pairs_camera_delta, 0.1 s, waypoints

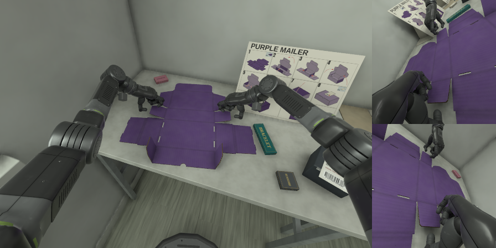R 197 -41 737, -6 64 77, -85 -43 29, 29, tips 16 16 107, 16 78 107, 6 44 74, -10 40 66, -21 39 60. L -159 -70 763, 7 65 76, -94 29 -16, 30, tips 16 -15 107, 16 -78 107, 6 -44 74, -10 -40 66, -21 -39 59. Base. Head 3 44. Camera 544, 0 -67 -75

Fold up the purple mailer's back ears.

R: position x=+0 y=+2 z=+3 rotation rx=+0.2 ry=+0.1 rz=+0.0 grip=+1 thumb thumb_x=+0 thumb_y=+0 thumb_z=+0 index index_x=+0 index_y=+0 index_z=+0 middle middle_x=+0 middle_y=+0 middle_z=+0 ring ring_x=+0 ring_y=+0 ring_z=+1 little little_x=+1 little_y=+0 little_z=+0 | L: position x=+1 y=+1 z=+2 rotation rx=+0.1 ry=-0.1 rz=+0.0 grip=-1 thumb thumb_x=-1 thumb_y=+0 thumb_z=+0 index index_x=+0 index_y=+0 index_z=+0 middle middle_x=+0 middle_y=+0 middle_z=+0 ring ring_x=+0 ring_y=+0 ring_z=+1 little little_x=+1 little_y=+0 little_z=-1 | base forward=+0 left=+0 turn_left=+0.0 | head pan=+0.3 tilt=-0.1
